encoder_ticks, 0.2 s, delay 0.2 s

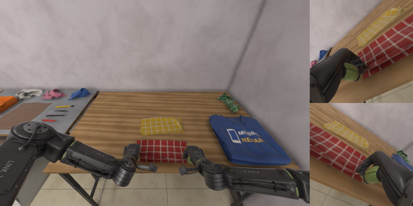R joints 58 54 -101 122 -5 -61 103, 443 -163 804, 26 14 -95, 96 0 26, 0, tips 11 49 120, 22 51 125, 5 60 127, -13 55 122, -29 58 110. L joints 80 29 -124 117 9 -79 118, 452 93 805, 26 1 -97, -97 0 -26, 0, tips 13 -45 122, 22 -53 125, 3 -55 126, -13 -58 123, -29 -57 110. Torso joints 421. Base. Head 0 36. Camera 110 -1 1406, 81 0 -59, 0 -100 0
2707,2666,902,3436,1993,1350,3223,0,11,49,120,22,51,125,5,60,127,-13,55,122,-29,58,110,2958,2375,634,3381,2151,1146,3390,0,13,-45,122,22,-53,125,3,-55,126,-13,-58,123,-29,-57,110,421,0,0,2048,2048,2458

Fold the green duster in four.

2703,2671,902,3449,1988,1341,3224,36,15,22,124,21,72,126,4,72,125,-13,72,121,-28,74,109,2956,2377,635,3394,2149,1134,3391,36,15,-22,125,21,-72,125,4,-72,125,-12,-72,121,-27,-74,109,421,0,0,2048,2048,2459
